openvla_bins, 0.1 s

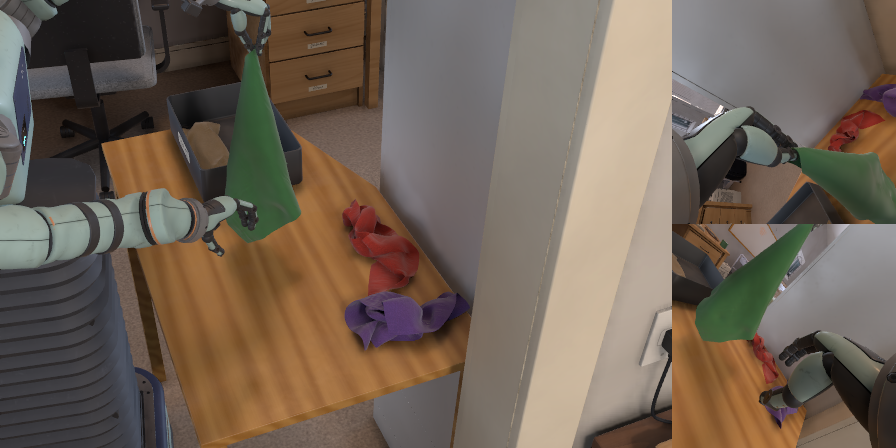R -164 20 1352, 23 57 79, 64 -70 32, 50, tips 13 8 105, 18 70 105, 4 71 105. L -134 -295 1420, 9 76 65, -96 25 -16, 0, tips 12 -33 105, 19 -41 105, 5 -37 105. Base. Camera 1877, 0 -78 -63

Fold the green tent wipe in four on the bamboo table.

128 128 128 128 128 128 159 128 128 128 128 128 128 128 128 128 128 128 128 128 128 128 0 128 128 128 128 128 128 128 128 128 128 128 128
